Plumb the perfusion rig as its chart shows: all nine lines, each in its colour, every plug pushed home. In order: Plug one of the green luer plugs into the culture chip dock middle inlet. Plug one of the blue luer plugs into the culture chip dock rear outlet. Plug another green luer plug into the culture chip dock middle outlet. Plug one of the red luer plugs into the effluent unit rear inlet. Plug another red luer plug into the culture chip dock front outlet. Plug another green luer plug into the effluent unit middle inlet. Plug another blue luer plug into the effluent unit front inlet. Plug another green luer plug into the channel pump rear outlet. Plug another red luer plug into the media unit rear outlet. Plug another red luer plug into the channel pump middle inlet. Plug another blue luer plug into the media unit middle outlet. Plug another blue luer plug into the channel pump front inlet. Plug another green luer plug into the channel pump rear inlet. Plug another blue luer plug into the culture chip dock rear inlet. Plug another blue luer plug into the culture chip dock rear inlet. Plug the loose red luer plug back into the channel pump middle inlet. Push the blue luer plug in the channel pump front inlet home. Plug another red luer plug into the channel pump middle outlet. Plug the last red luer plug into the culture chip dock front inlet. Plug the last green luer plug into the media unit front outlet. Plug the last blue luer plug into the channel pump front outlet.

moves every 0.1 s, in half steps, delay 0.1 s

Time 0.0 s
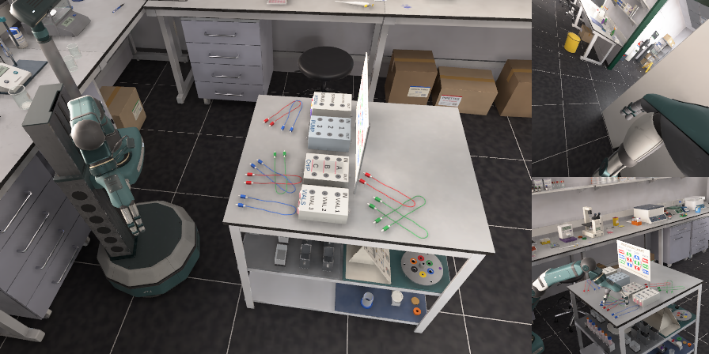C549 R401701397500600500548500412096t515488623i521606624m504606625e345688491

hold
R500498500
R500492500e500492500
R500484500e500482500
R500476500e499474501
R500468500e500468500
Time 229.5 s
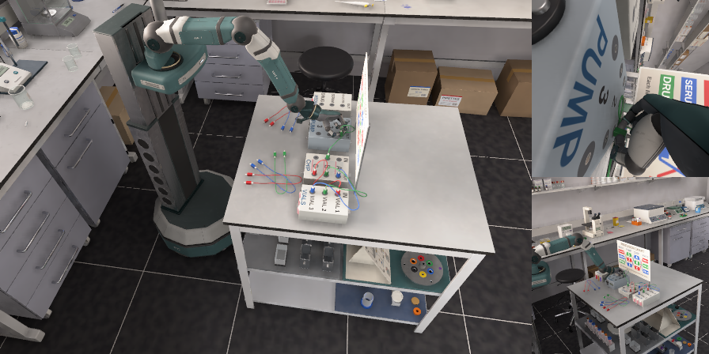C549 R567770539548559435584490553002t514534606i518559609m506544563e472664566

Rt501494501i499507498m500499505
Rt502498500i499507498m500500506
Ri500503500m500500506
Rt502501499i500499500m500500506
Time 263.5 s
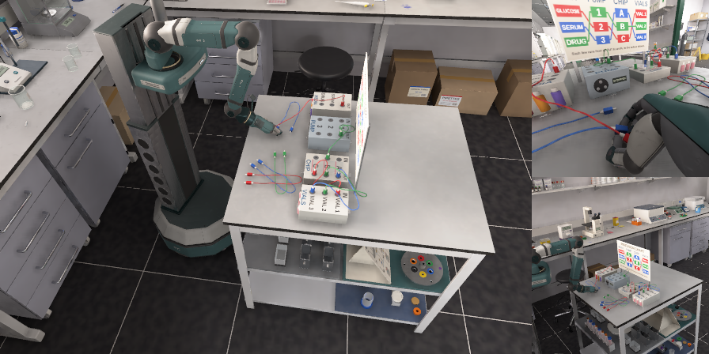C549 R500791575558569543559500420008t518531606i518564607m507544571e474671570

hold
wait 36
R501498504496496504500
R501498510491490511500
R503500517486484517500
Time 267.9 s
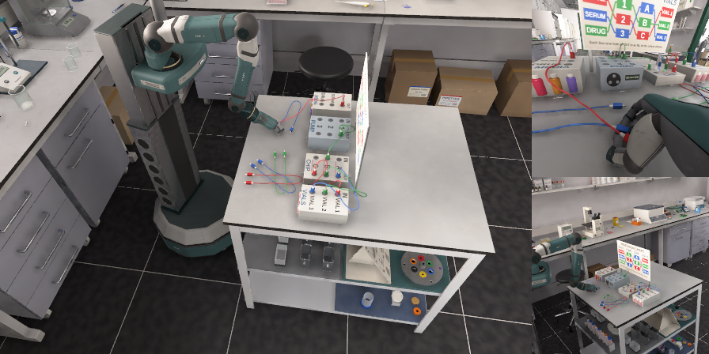C549 R500791579540582541571500430007t518531606i518564607m507544571e473663573

R507500521479472518500
R505500517479470515500i500499500
R504500513477470514500
R504500513479470512500
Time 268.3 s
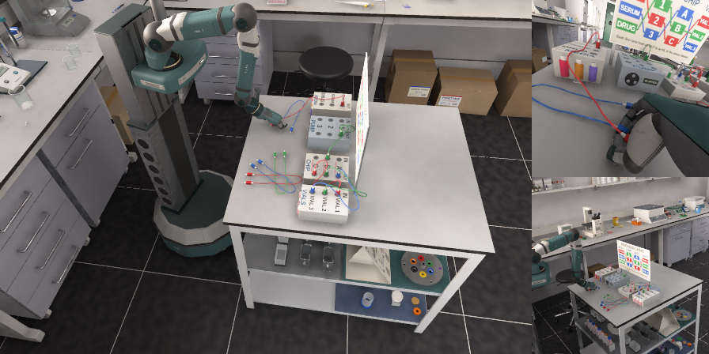C549 R501791582522592533584500446006t518532606i518563607m507544571e472657577

R503500511477470511500
R501500507479470510500
R501498504477470508500
R503498503477468505500
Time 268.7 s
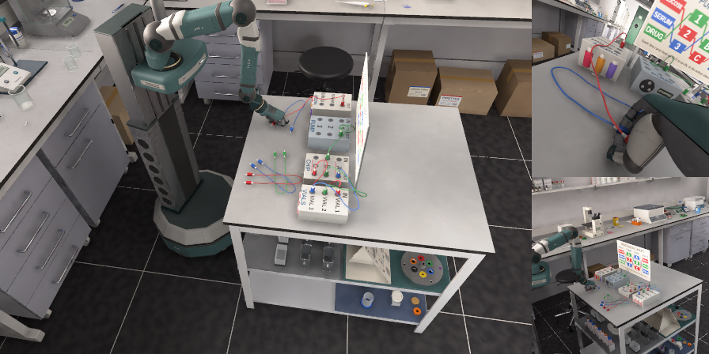C549 R501791584508597521594500465006t518533606i518563607m507544571e472653579

R503498503477468505500
R501500501477468505500
R501500501477468503500t500503501i501496501m500500504
R500498503477468500500
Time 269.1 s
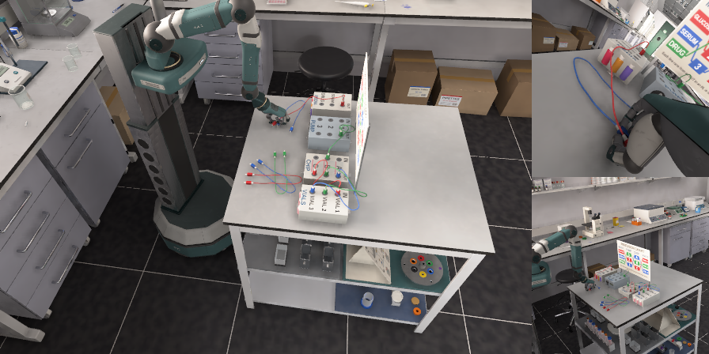C549 R501791583501600505599500488006t518533606i518563607m507544571e471651580

R500500503477468500500t499503500i500495500
R500500503477468500500t500499499i500499499
R500500503477468497500m500500498
R499500501479470495500t500501499i500499500m500500497
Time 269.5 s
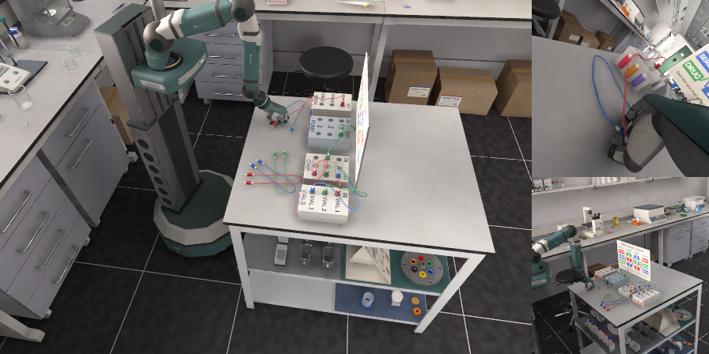C549 R501791583502599489599500512003t518534607i518559608m507544574e471650582

R499500501477470494500
R500500503476470493500i500499500m500500498
R500502503476470493500
R499502501476470490500
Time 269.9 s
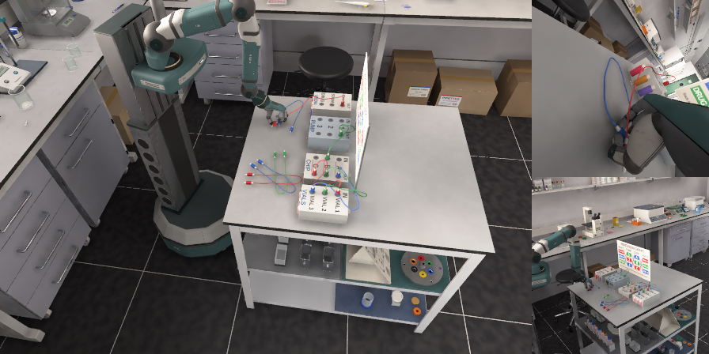C549 R501791583510596474594499533003t518534606i518559608m507544571e471651583

R499502501476472487500i500499500
R499502501476472487500
R499502501475474486500
R499502501475474483500
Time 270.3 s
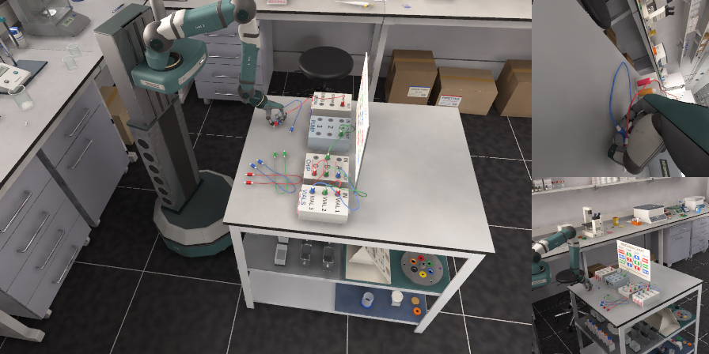C549 R502790583525589462585499552002t518534606i518559607m507544571e472654585

R497502500476476481500
R497502500475478480500
R497504500476480478500
R500502500480484480500
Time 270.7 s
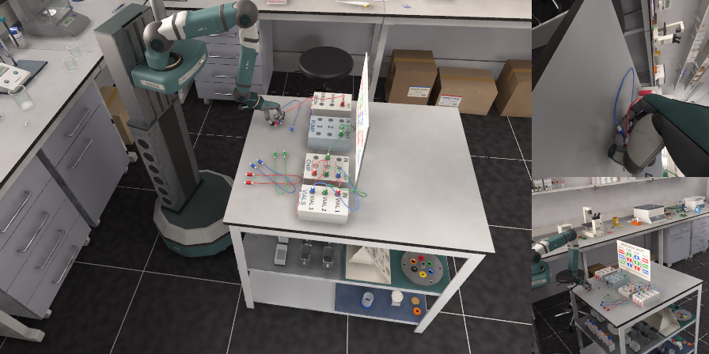C549 R502790583543577453574499567002t518534606i518559608m507544571e473660587

R500502500486490486500
R500502500492494491500
hold
hold
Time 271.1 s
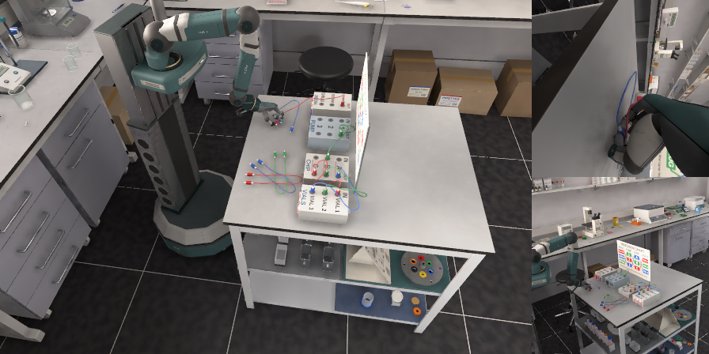C549 R502790583555566449568499573002t517534606i518559608m507544571e474666587

hold
Rt500502499i500497499
Rt501507497i501493497m500500499
Rt502513493i503487493m500500497
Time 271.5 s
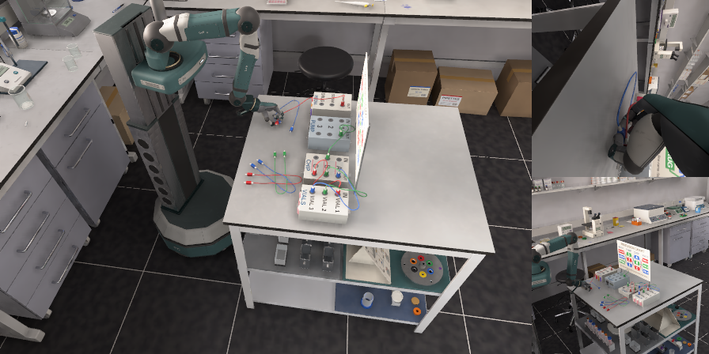C549 R502790583556566449568499573001t517535606i518558607m507544570e474666587

Rt502517491i503485491
Rm500500497
Rm500500497
Rm500500497
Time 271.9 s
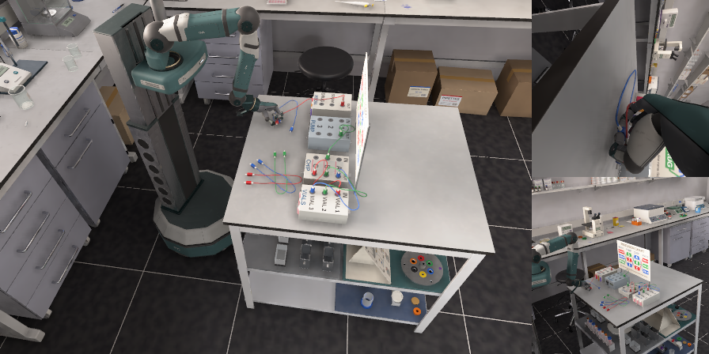C549 R502790583556566449568499573000t517537605i520557607m507544567e474666588

Ri502485491m500500497
hold
hold
R501496499m500501499
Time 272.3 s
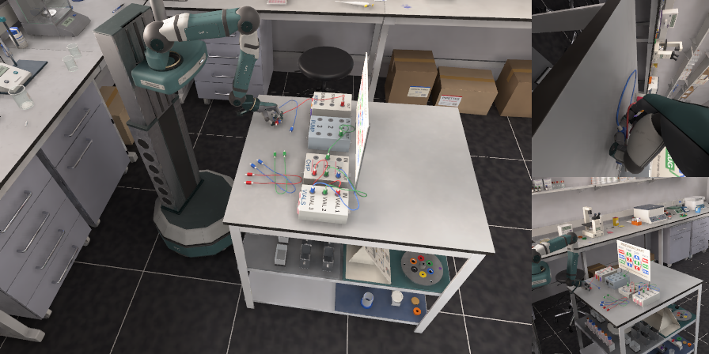C549 R502790583556566449568499573000t517537605i519558607m507544564e474666588

R501490499
R501480499
R500474497
R499476499
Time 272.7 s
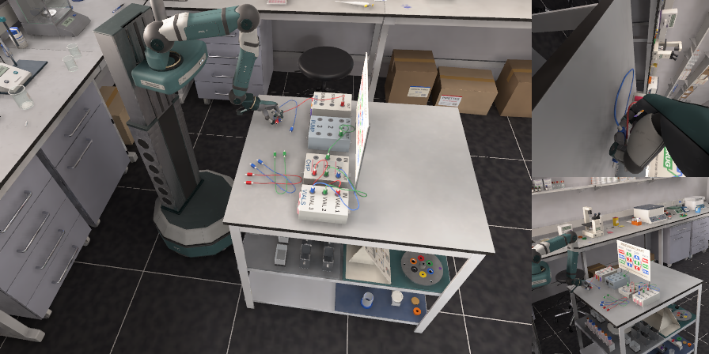C549 R503787583556566449568499573000t517537605i519558607m507545563e474664587

R500482500
R500490500
hold
hold
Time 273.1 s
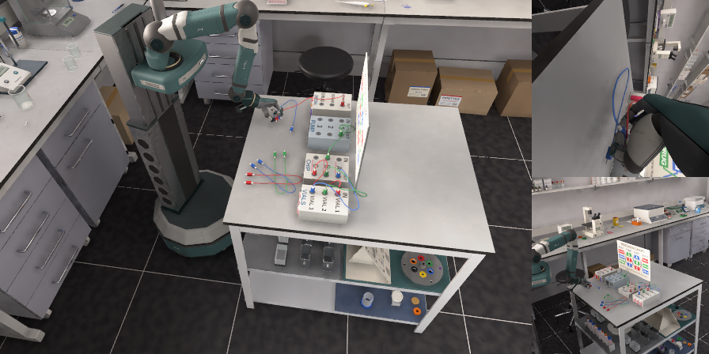C549 R502784583555566449568499573000t517537605i519558607m507545563e473660587

hold
hold
R501502504504502504500
R503504506510506510500
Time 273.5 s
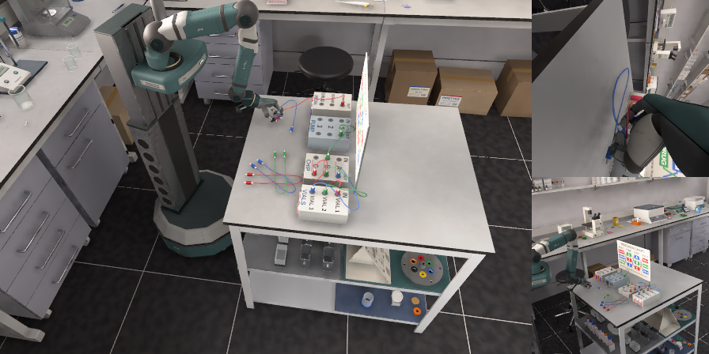C549 R502784583555566449568499573000t517537605i519558607m507545563e473660587

R506504511518510516500
R505506514522514520500
R505508517524516522500
R505510517522516523500
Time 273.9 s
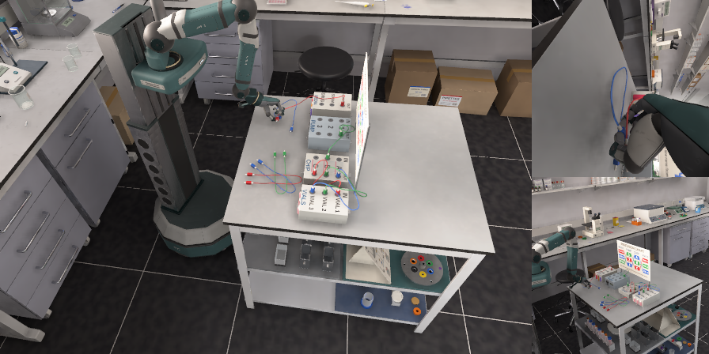C549 R503786585543578454574499567000t517537605i519558607m507545563e472655588

R507510521518514519500
R510510524514510514500
R511512528511506509500
R511512528508502506500
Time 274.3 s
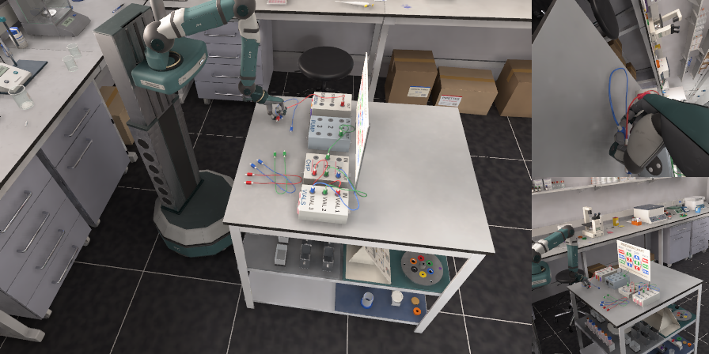C549 R504788590529588461580500560000t517537605i519558608m507545563e471652590

R508512523506500506500
R505508517504500504500
R503504511
hold
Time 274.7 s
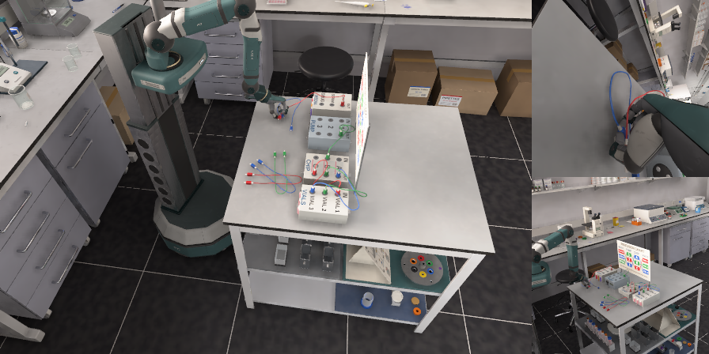C549 R505790594526590465580501560000t517537605i519558608m507545563e471653593

hold
hold
hold
hold
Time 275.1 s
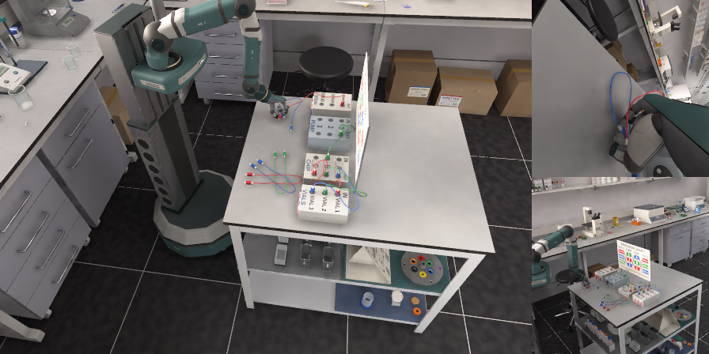C549 R506790595526590465580501560000t517537605i519558608m507545563e471653593

Rt502511495i502489494m500499502
Rt501501499i500498498m500499506
Rt500495501i499505500m499499510
Rt500494502i498506500m499500509
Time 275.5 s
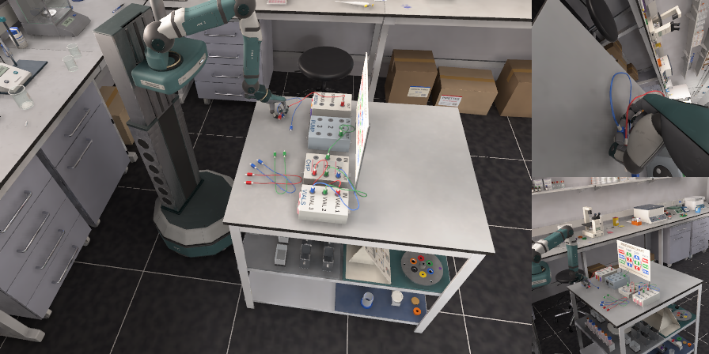C549 R506790595526590465580501560000t517536605i519558607m507544567e471653593

Rt500495501m500500505
Ri499504500
Rt500499500i499502501
Ri500499500
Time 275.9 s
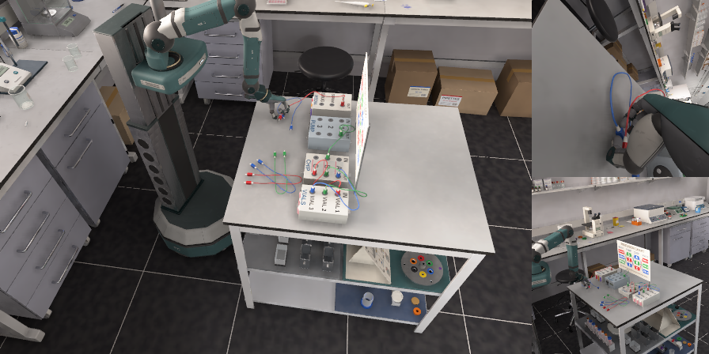C549 R506790595526590465580501560009t517530607i518564608m506544574e471653593

Rt500501500
hold
hold
hold
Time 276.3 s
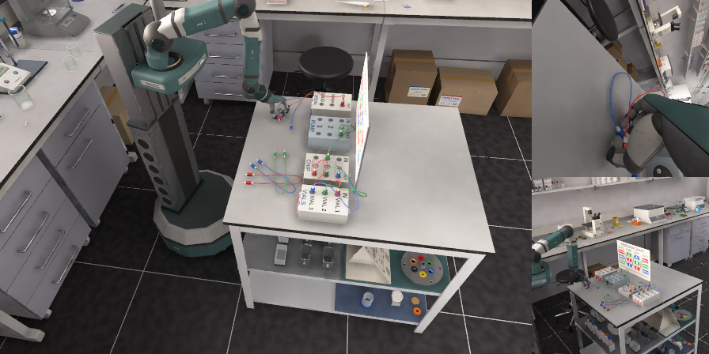C549 R506790595526590465580501560008t517531607i518563608m506544574e471653593

hold
hold
R500494500
R499486499
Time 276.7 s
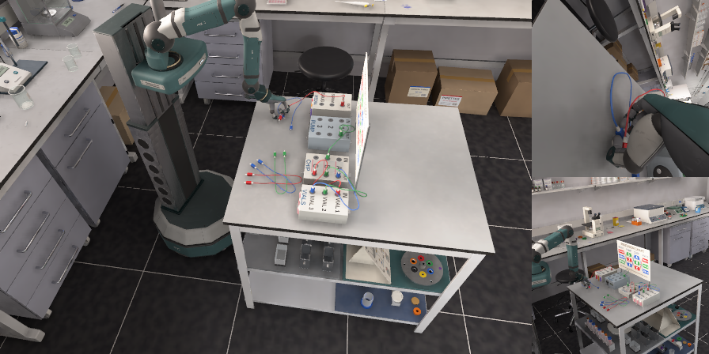C549 R506790595526590465580501560007t517531607i518563608m506544574e471653593

R496482490500502500500
R492484480500506500500
R488490467500508500500
R485498459500510500500
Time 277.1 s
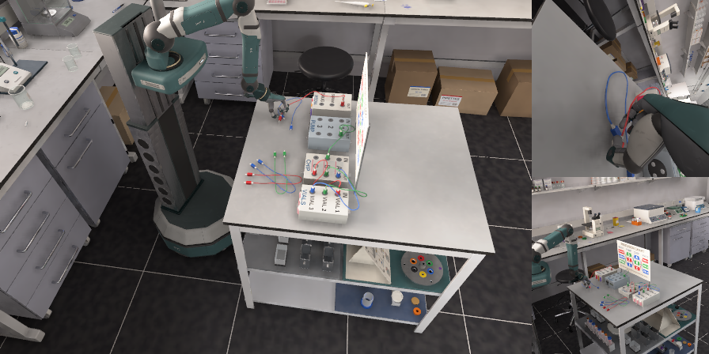C549 R504787592525590464582500558007t517531607i518563608m506544574e470650592

R484502455500512500500
R484504455500512500500
R485508456500510500500
R488512462500510500500
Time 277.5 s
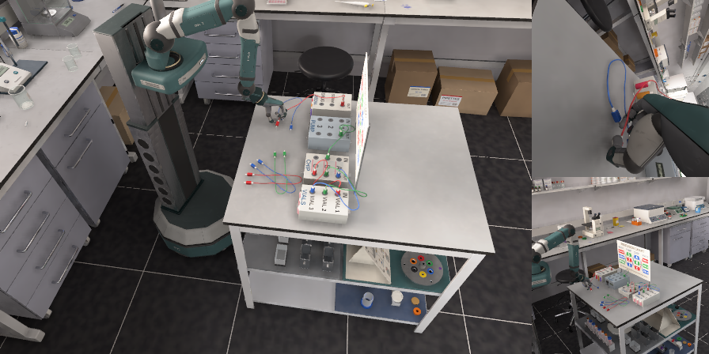C549 R501788583522590463586500551007t517531607i518563608m506544574e471650586

R490510470500508500500
R495506477
R496502487499502499500
R499502493
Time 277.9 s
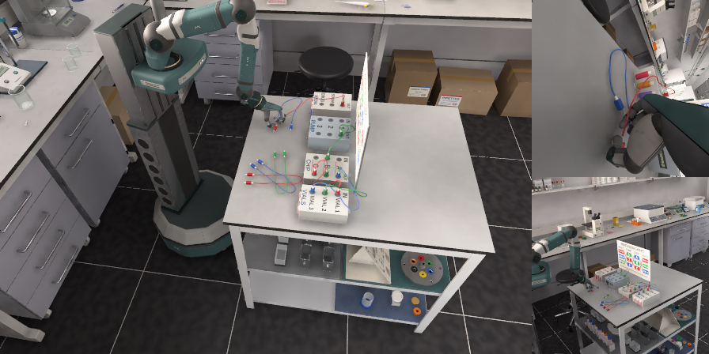C549 R499789578520590461588500547007t517531607i518563608m506544574e471652581

hold
hold
hold
hold
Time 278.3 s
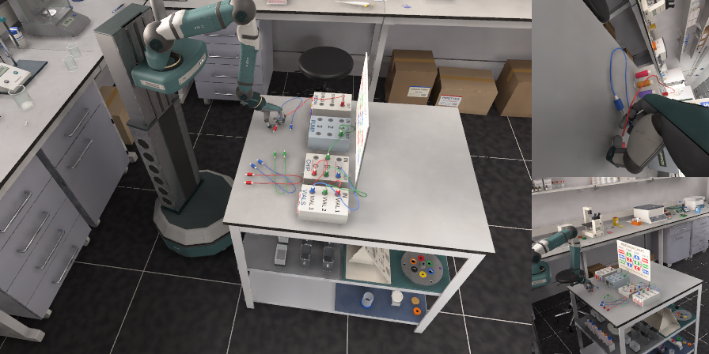C549 R499790577521590461588500547007t517531607i518563608m506544574e472653581

hold
hold
hold
hold
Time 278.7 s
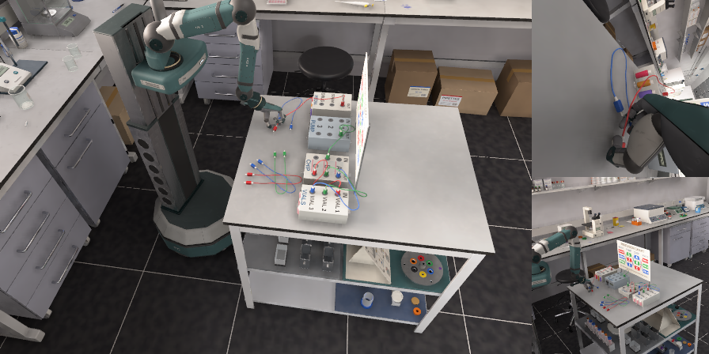C549 R499790577521590461588500547007t517531607i518563608m506544574e472653581

hold
hold
hold
hold
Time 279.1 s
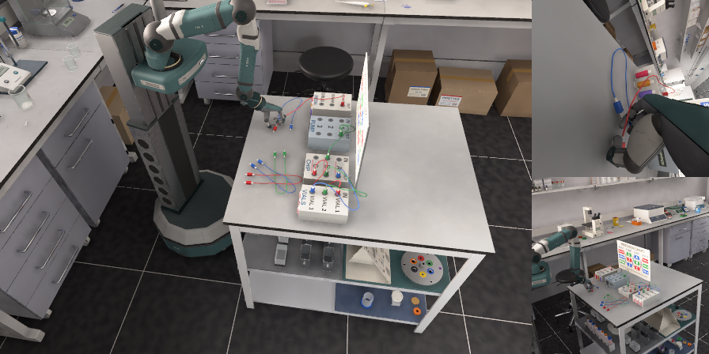C549 R499790577521590461588500547007t517531607i518563608m506544574e472653581

hold
Rt500496500i500504500
Rt498485502i498516501
Rt496482506i497517505
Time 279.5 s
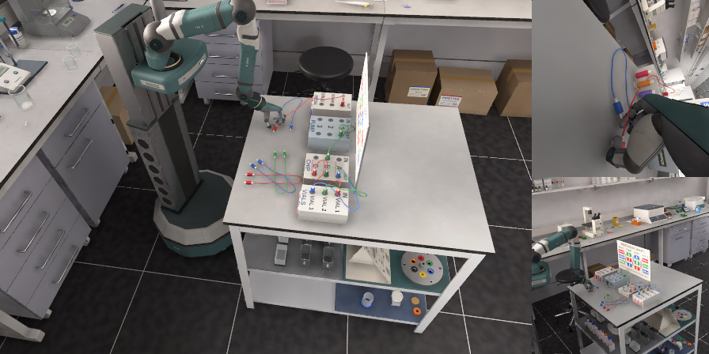C549 R499790577521590461588500547011t517529607i518566608m506544574e472653581

Rt497487505i498513505
Rt498493503
Rt501496501
Rt501497501i500502501
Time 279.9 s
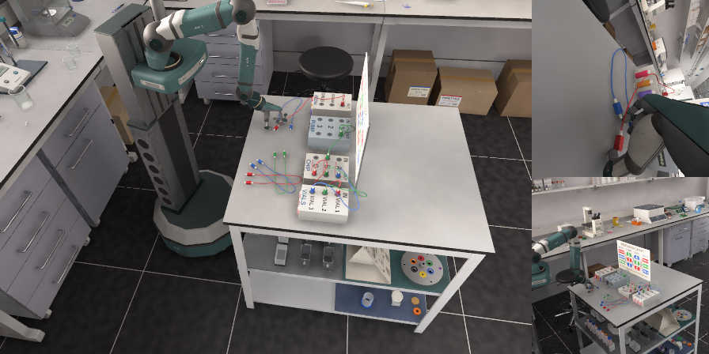C549 R499789577521590461588500547034t514513612i515581613m506544574e472652581

hold
Rt501498501
hold
Rt501498500
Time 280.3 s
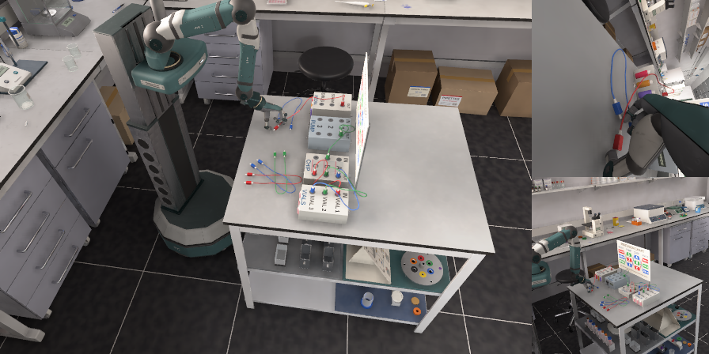C549 R499789577521590461588500547036t514512613i515582613m506544574e471652581

hold
Rt502498500
hold
R500498500504504501500
R501494499508510506500t502499500
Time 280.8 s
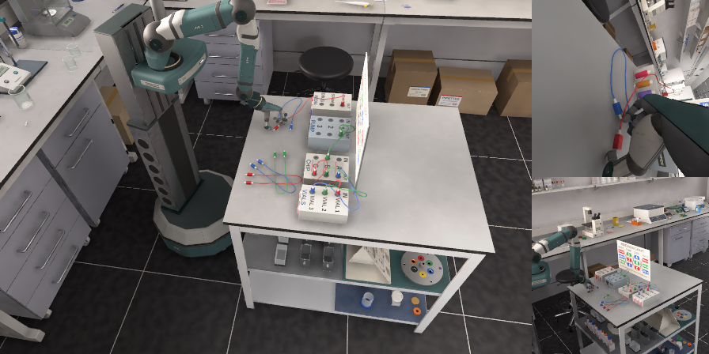C549 R499789577521590461588500547037t514511612i515582613m506544574e471652581

R504488496514516506500
R506484494518522507500t500503497i501497495
R503484494521526507500t501514494i502488494
R503486494521528505500i502488496
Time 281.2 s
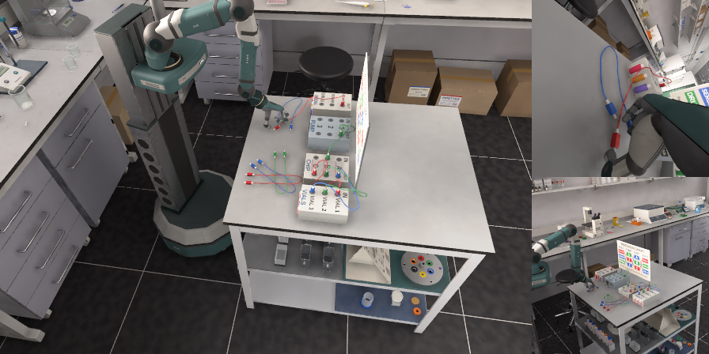C549 R500787577511594469594500535035t516512611i516580611m506544574e470649580

R500488494521528505500t501510497i501490498
R497488494520528503500t500502499
R496490493520528503500
R496490493518528502500
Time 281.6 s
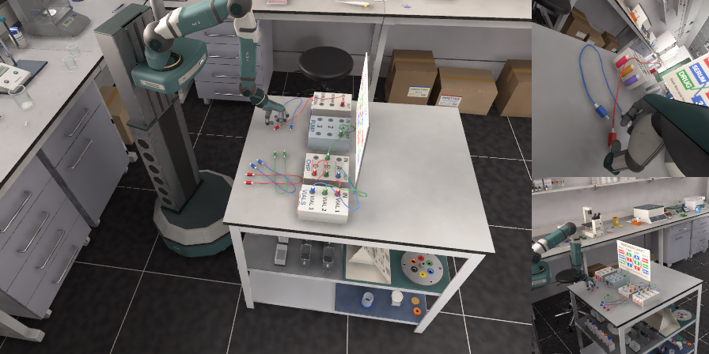C549 R499785576504598482599499515017t517524607i517568608m506544574e469645578

R497490494518528502500t500503500
R496490496518528502500t500499500i500499500
R496492496516524502500t500502499i501495499m500500499
R497494494513518502500t500500499i500499500m500500501
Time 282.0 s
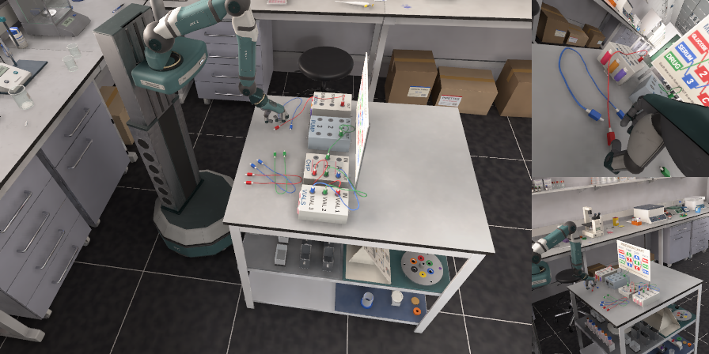C549 R498783576500600496600499495016t517524607i517567607m506544574e467642576

R499498496507510502500t500504499i500497499m500500499
R499500499503504500500t500501501i499502501m500500501
R500500500
hold
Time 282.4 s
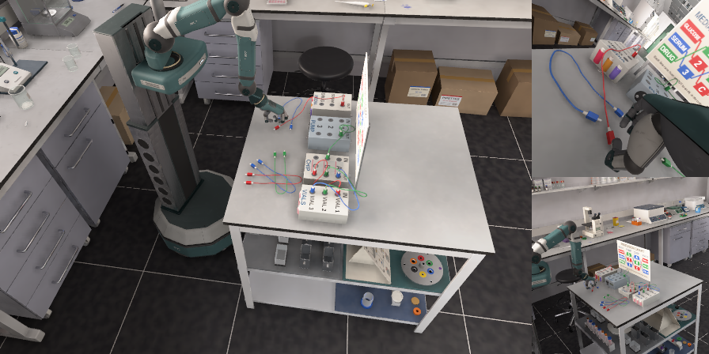C549 R498782575500600500599500488013t517526606i517566608m506543574e467641575

Ri500501500
hold
R500500500501502499500t501501500
R500502500506508497500
R500504497510516496500
R500506497516524493500
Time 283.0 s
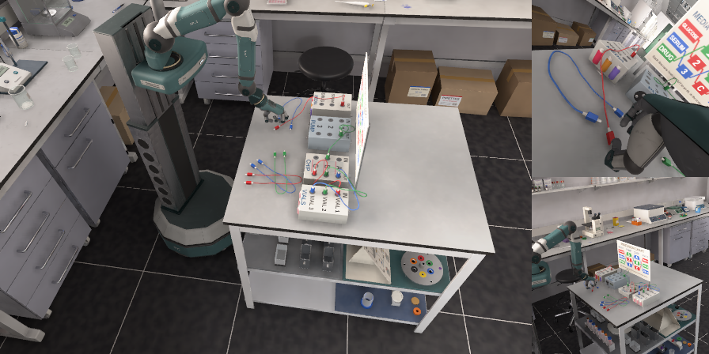C549 R498782576501600502599500486014t517527607i517567608m506543575e467642575

R500508497520528489500
R500510497521530488500
R501508496523530489500
R500510497523530489500
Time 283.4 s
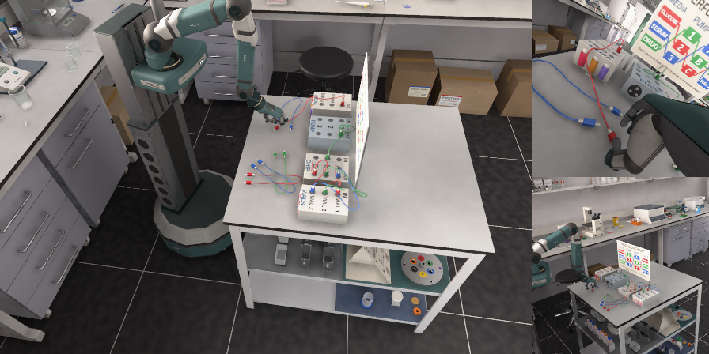C549 R499784576509599514594496467013t517527607i517567608m506543575e468645574

R500510497523530489500
R500510497524530488500
R500510497524528488500
R499510499523526489500
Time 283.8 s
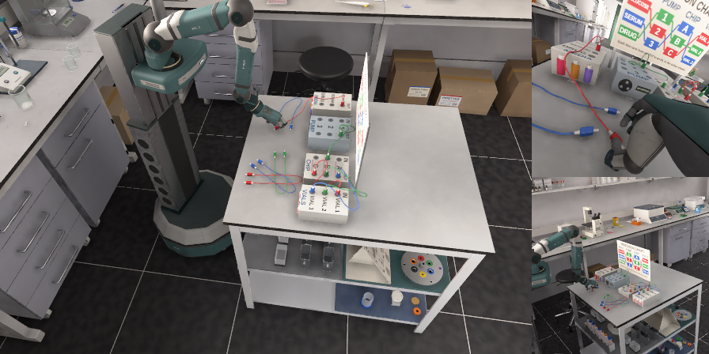C549 R499786576521594528585497447013t517527607i517567608m506543575e470650572

R501512499520522489500
R501518499514516492500
R501520501507508496500
R501518501504504499500
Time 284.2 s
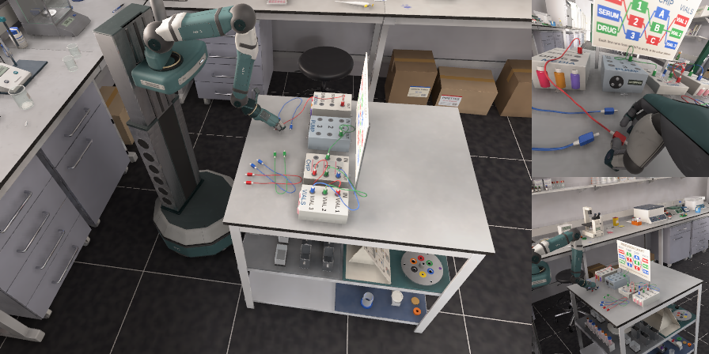C549 R500788576533587536575499434013t517527607i517567608m506543575e472657572

R501512501
R501506501500500500500
hold
R500500500
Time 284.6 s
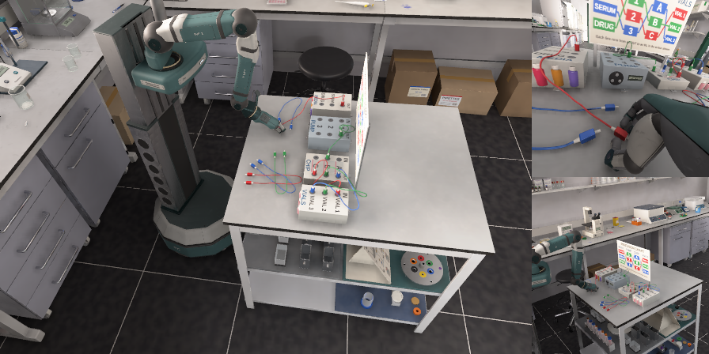C549 R500791576534586537574500433013t517527607i517567608m506543575e472660572

Rt500505500i500495500
hold
Ri501495500
Ri501495500
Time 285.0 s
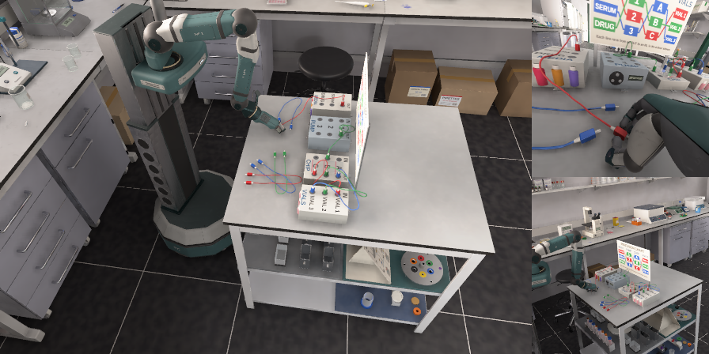C549 R500791576534586537574500433008t518530607i518564608m506543575e472660572

Ri501495500
Rt500502500i500495500
Rt500503500i500495500
Rt500500499i500499499
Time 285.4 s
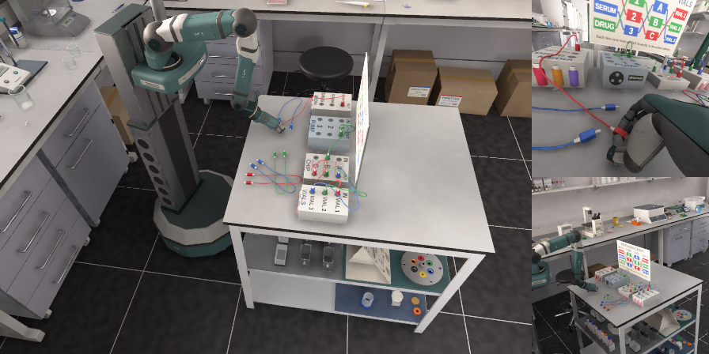C549 R500791576534587537574500433004t518532607i518558608m506543575e472660572

Ri500499499m500500498
Rm500500497
Rt500502499i500498499
Rm500500498
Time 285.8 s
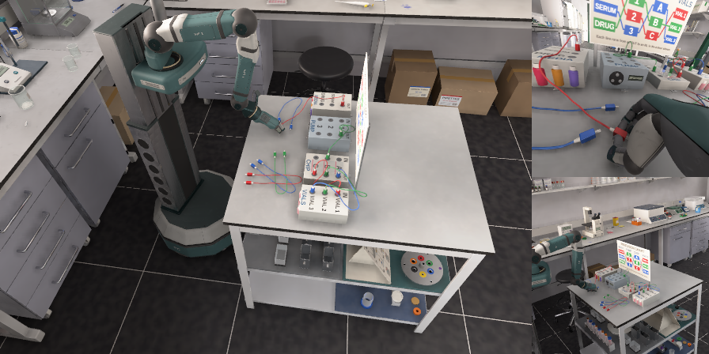C549 R500791576534587537574500433003t517532606i518557608m507544573e472660572

hold
hold
R500500500494494503500m500500499
R500500500489488508500
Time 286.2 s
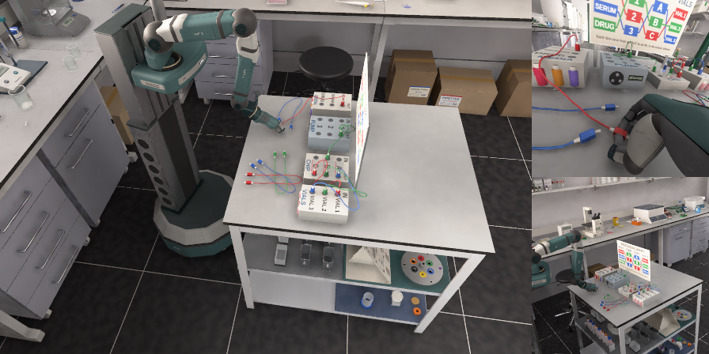C549 R500791576534587537574500433002t517533606i518557608m507544571e472660572

R503498500484480513500
R503498500479476515500
R501500501477472517500
R501500501477470514500
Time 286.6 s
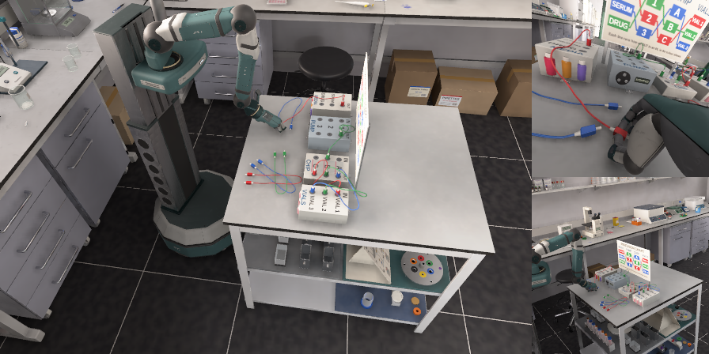C549 R500791576522592531582499443002t517533606i518557608m507544570e472656572

R501500501477470514500
R501500501477470511500
R501500501477468508500
R501500501477468508500
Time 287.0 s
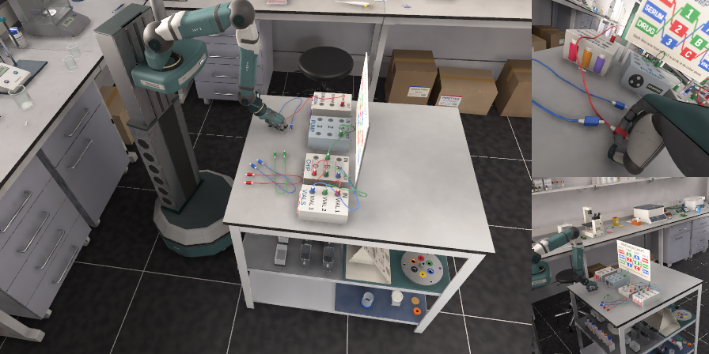C549 R500791576508598518593500462002t517533606i518557608m507544570e471652573

R501500501477468508500
R501500501477468505500
R501500501477468503500
R501500501477468503500
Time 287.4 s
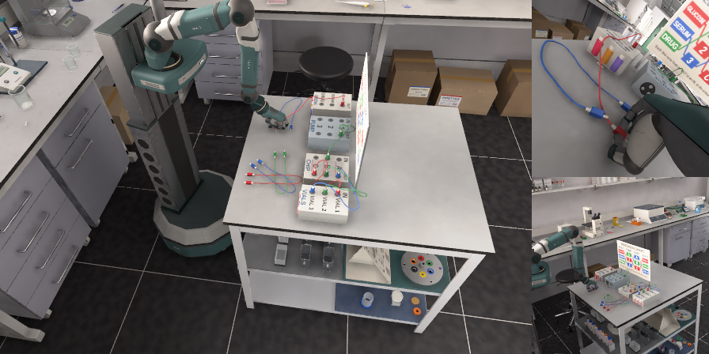C549 R500791575501600503599500485002t518533606i518557608m507544570e470651575

R500500503476466501500
R500500503476466498500
R499502501477468497500
R499502501477470497500
